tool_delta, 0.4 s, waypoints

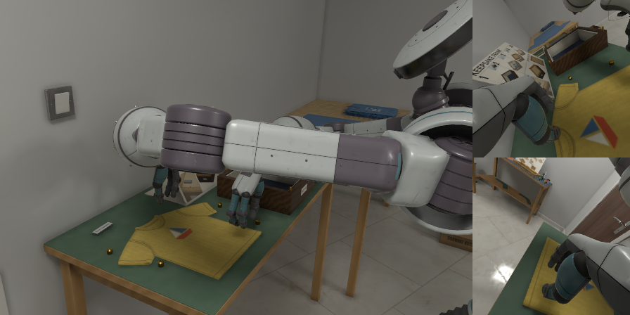R 48 563 1031, 0 100 0, -55 -1 -83, 40, tips 22 28 153, 30 88 155, 6 88 154. L -208 542 1128, 0 100 0, -39 0 -92, 40, tips 22 -28 153, 30 -88 155, 6 -88 155. Base. Camera 637, 1 34 94, 100 -3 0

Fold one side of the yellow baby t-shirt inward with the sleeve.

R503499513500500493501t500500500i500500500m500500500 L490482514500499505499t500500500i500500500m500502499 B500500500
